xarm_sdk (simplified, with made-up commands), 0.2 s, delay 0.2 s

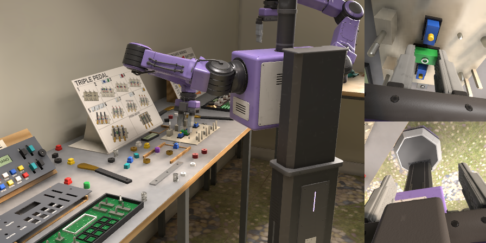R 332 -131 386, 0 0 -100, 0 -100 0, 94. L 382 229 26, -14 16 -98, -76 -66 0, 31. Base. Camera -1207 917 597, 88 -37 -30, -39 -92 0
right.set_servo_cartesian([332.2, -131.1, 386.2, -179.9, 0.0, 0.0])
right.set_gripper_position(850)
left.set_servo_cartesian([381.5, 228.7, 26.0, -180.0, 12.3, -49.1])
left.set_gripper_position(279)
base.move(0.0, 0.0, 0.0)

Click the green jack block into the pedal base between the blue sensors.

right.set_servo_cartesian([333.6, -130.8, 386.0, -179.9, 0.0, 0.0])
left.set_servo_cartesian([382.0, 228.9, 11.0, -180.2, 12.3, -49.1])
left.set_gripper_position(181)
